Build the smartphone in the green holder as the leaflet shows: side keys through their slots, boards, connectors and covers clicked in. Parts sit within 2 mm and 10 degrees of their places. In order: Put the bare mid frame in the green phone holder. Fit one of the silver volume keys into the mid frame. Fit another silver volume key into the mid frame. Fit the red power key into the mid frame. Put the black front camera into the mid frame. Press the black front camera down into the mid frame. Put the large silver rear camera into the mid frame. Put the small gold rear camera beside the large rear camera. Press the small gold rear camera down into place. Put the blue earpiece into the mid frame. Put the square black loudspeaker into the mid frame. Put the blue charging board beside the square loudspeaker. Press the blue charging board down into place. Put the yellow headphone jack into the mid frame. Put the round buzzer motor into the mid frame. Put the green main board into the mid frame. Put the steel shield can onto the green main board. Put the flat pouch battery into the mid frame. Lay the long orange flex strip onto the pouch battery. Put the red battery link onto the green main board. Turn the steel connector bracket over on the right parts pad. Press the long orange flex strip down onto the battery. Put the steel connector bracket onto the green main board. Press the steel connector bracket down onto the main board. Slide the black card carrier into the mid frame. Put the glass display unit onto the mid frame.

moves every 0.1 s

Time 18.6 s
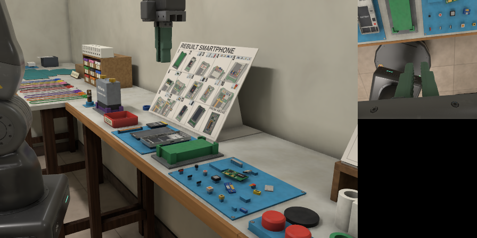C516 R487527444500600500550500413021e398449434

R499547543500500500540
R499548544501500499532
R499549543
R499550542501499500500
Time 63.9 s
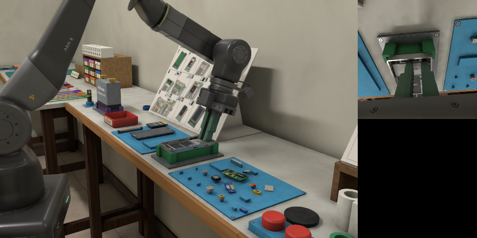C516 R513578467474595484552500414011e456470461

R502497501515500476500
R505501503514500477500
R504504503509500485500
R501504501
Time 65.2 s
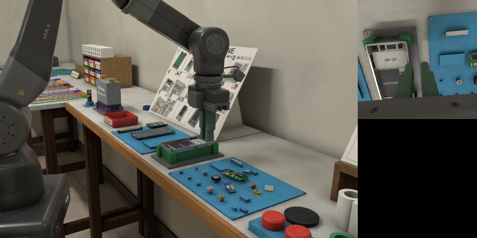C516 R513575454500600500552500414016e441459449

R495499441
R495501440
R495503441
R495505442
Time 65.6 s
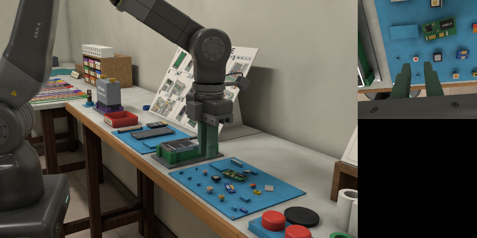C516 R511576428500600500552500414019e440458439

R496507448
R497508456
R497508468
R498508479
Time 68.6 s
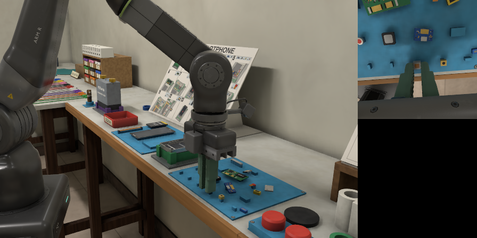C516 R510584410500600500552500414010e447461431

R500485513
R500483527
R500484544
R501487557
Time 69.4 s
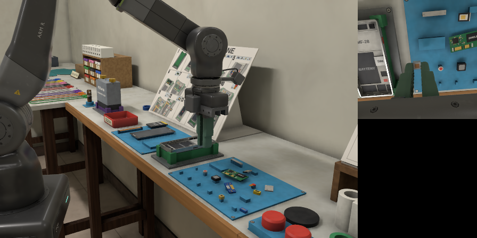C516 R511574448500600499551499414010e439458446

R501500557
R501502548
R500505535
R500507522
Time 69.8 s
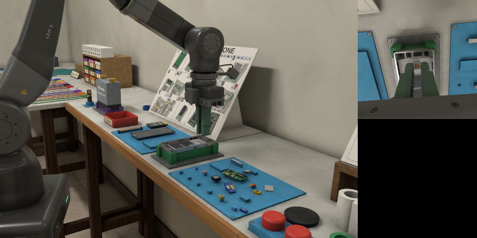C516 R512575469500600499552499414010e440460454

R500505510
hold
hold
hold
hold
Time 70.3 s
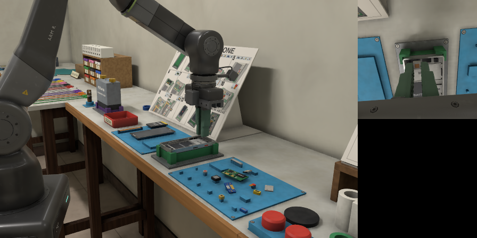C516 R512577472500600500552500414010e441460456

hold
hold
R499500499
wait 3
R500503499
R500507499
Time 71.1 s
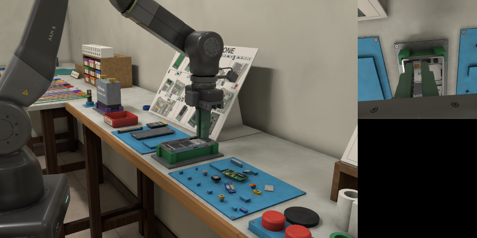C516 R512578471500600500552500414010e442461456

R499507499
R499504500
R499501499
hold
hold
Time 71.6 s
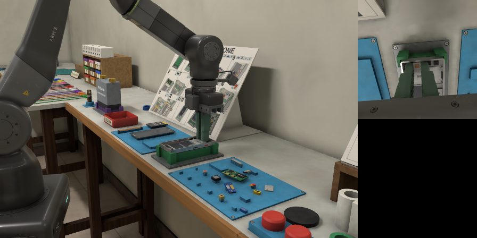C516 R512580471500600500552500414010e443461456

R499500500500500500504
hold
hold
hold
R499499499
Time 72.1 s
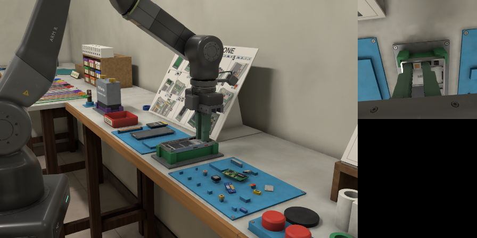C516 R512580471500600500552500414014e443461456

R499495499
R500493498
R503495493
R506499488
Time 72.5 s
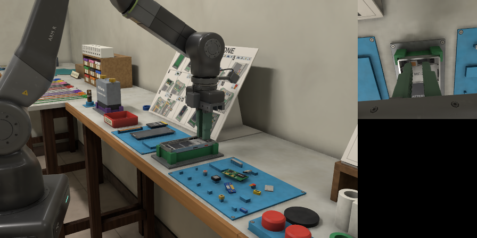C516 R513578469500600500552500414014e443461455

R505500491
hold
hold
R499499500500500500486
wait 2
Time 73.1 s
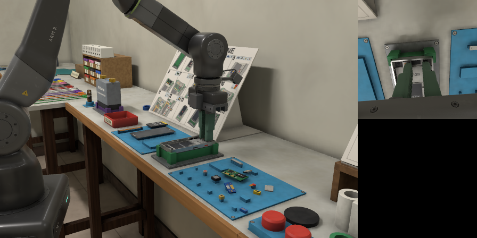C516 R514578468500600500552500414014e444461454

hold
hold
hold
R499500499
R499502499
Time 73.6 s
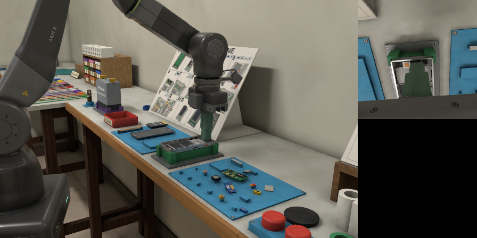C516 R514578468500600500552500414000e444461454

R499503500
R498503502
R496502505
R495500506
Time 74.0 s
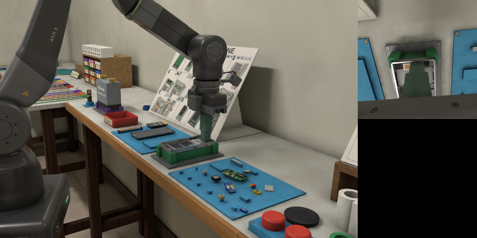C516 R514580469500600500552500414000e444461455

R495499505
R496499504
R497500503
R499499502
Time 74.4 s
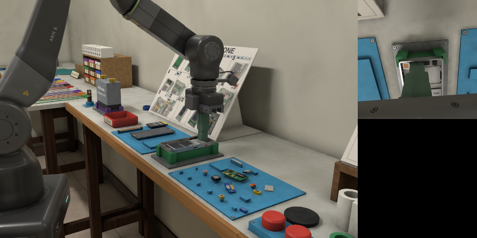C516 R512580471500600500551500414000e443461456

hold
R500499498
R501499497
R500497498
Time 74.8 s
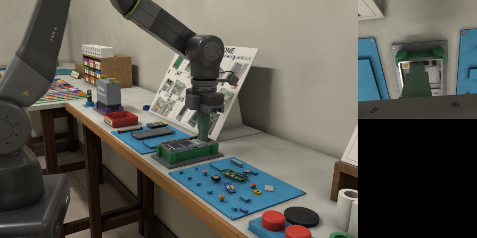C516 R513580471500600500552500414000e443461456

R499494500
R496495504
R494499507
R495503506
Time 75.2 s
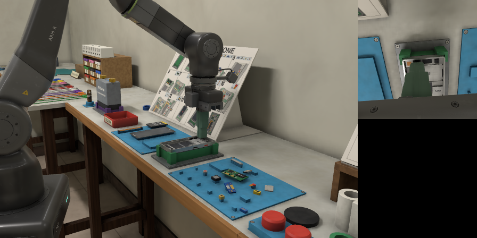C516 R511578472500600500552500414000e442461456

R498505502
hold
hold
R499496499
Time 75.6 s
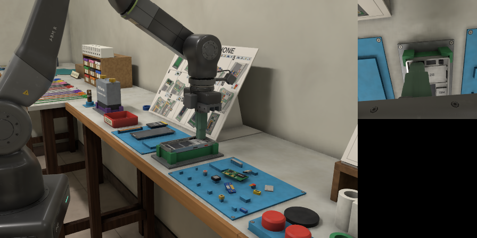C516 R511579473500600500552500414000e442461457

R500492497
R500488487
R501487474500500500516
R502489458
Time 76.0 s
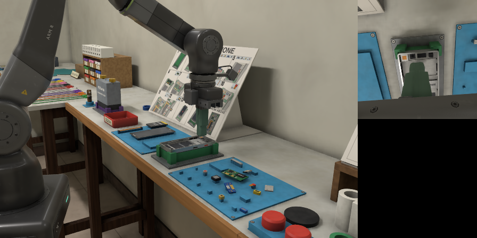C516 R511575468500600500552500414000e440459453

R503493446
R503497440
R502500439
R502502440
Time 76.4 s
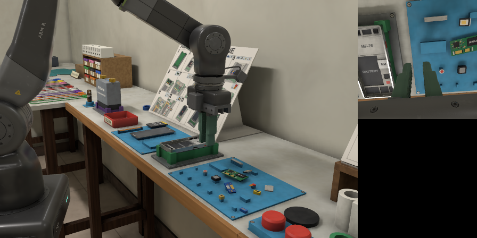C516 R513574443500600500552501414016e440458444

R503503440
R504504440
R503505441
R502507447
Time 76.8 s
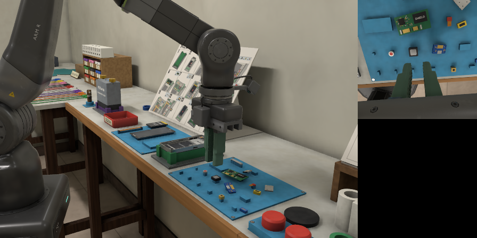C516 R514575417500600500552501414016e444459434

R502508455
R502509468
R501509479
R500506490
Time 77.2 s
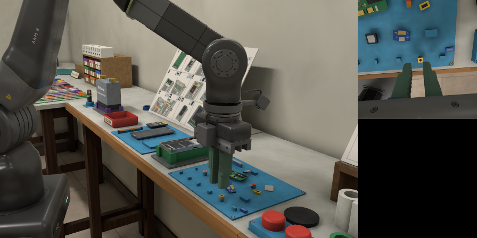C516 R515580402500600500552500414016e449462428

hold
hold
hold
hold
hold
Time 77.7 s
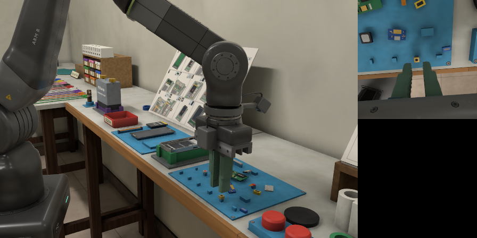C516 R515580401500600500552500414016e449462427

R499499501
hold
R499499501
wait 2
R499507501
R499513500
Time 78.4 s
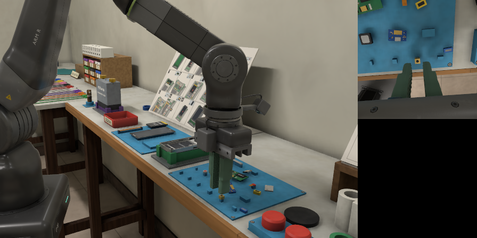C516 R515582402500600500552500414016e450462427

R499512500
R499506500
R499502501
hold
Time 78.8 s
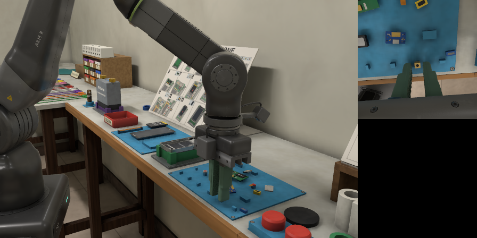C516 R515585402500600500552500414016e452464427

R499500500
R499500500500500499491
hold
hold
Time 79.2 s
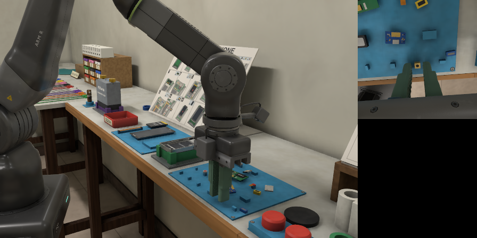C516 R515585402500600500552500414016e452464427

hold
hold
hold
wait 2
R499494500
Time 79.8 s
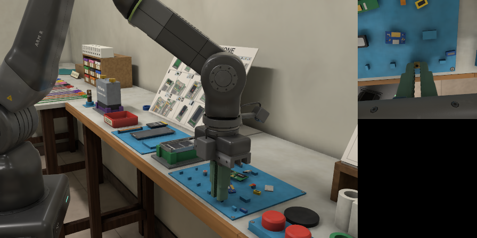C516 R515585402500600500552500414008e452464427

R499489502
R498485512
R498484525
R497486541
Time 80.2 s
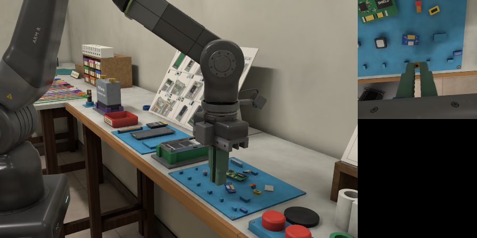C516 R515579409500600500551500414008e448461430

R497488553
R496490559
R496492559
R496494559
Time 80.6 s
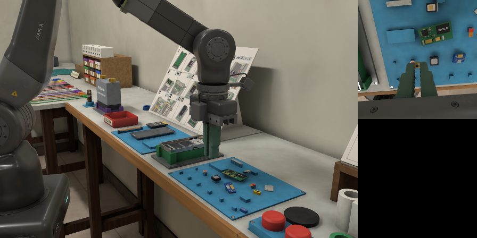C516 R514575434500600499552499414008e442459439

R496495560
R496497560
R496498558
R497500551
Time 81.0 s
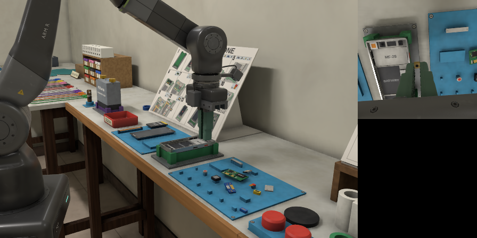C516 R512574460500600499552499414008e440458449

R497502543
R498505531
R499506519
R499504509
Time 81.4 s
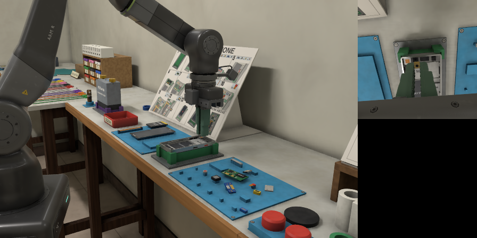C516 R512576472500600499552499414008e441460455

hold
hold
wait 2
R500500499
R500500498
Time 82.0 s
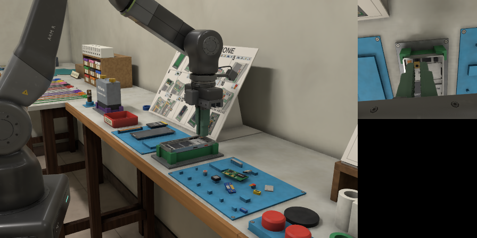C516 R512577472500600500552500414008e441460455

hold
hold
hold
R499503500
R499506499
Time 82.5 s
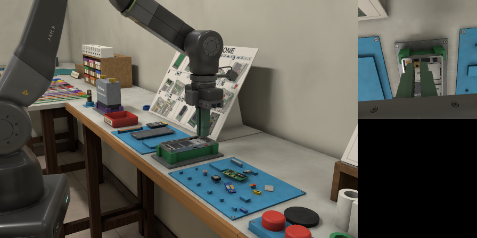C516 R512577472500600500552500414008e442460455

R499506499
R499503499
R499501500
R500500500500500500505
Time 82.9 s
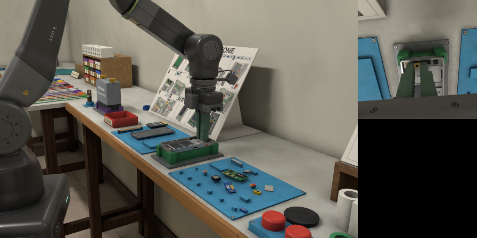C516 R512579471500600500552500414008e443461456

hold
hold
hold
hold
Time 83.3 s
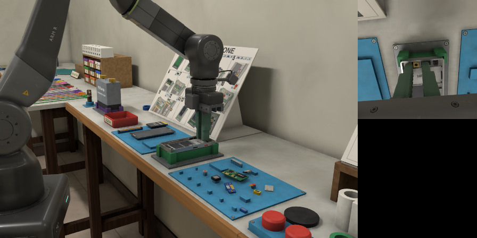C516 R512579471500600500552500414013e443461456

R499498500
R499496499
R502497495
R504499491
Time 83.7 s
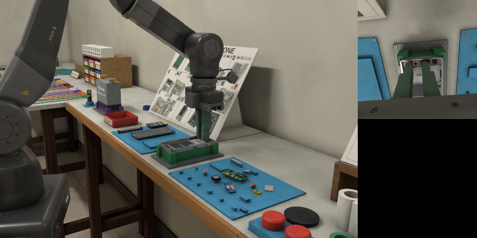C516 R513578471500600500552500414013e443461455

R503503493
R501504497
R499503499
R499501499
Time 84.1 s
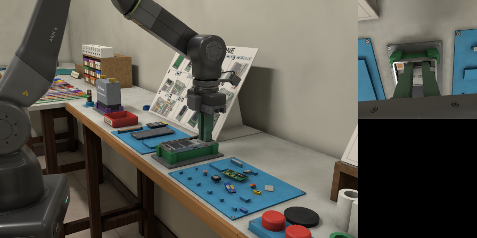C516 R514579469500600500552500414013e444461455

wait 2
R499496499
R499491497
R502487486
R504487472500499500509
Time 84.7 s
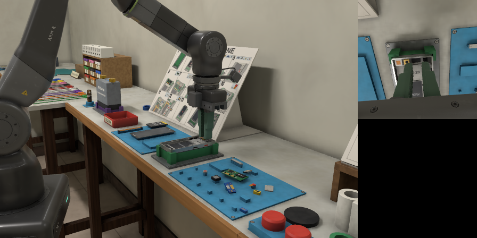C516 R514576467500600500552500414013e442460453

R507490455500498500500
R509494443500497500500
R510499438500497500500
R510502438500497500500
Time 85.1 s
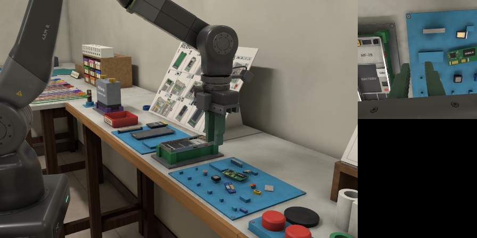C516 R518574444500600500555500416022e444460444

R510503437500497500500
R510504437499497500500
R510506437499497500500
R510508439499497500500
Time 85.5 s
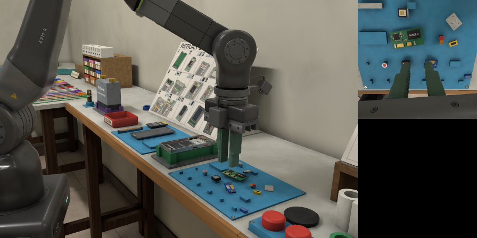C516 R522576417500600501559501419022e450462434

R509509444
R507510452499498499500
R505511465500497499500
R503510478
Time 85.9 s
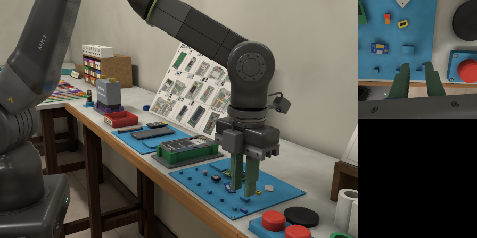C516 R526581396500600501562500421022e457467424

R501506490499499500500
hold
hold
hold
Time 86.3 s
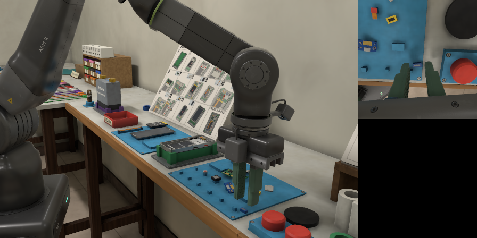C516 R526582393500600500562500422022e458468423

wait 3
R500499502
hold
R499499501
hold
hold
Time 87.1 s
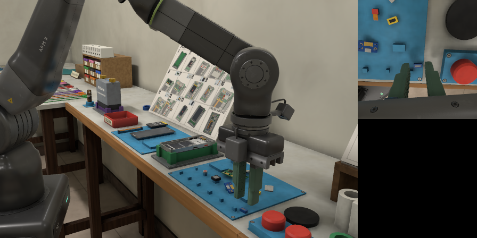C516 R526582394500600500562500422022e458468423

R499507500500502500500
R499513500500503500500
R499512500
R499506501
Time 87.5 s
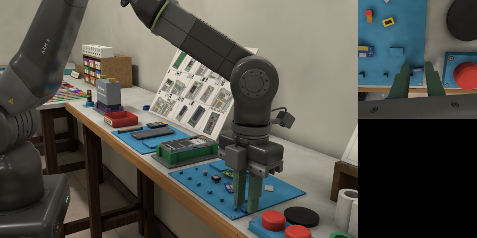C516 R526586394500600500560500420022e460469423

R499503501
hold
hold
R499499500500500500489
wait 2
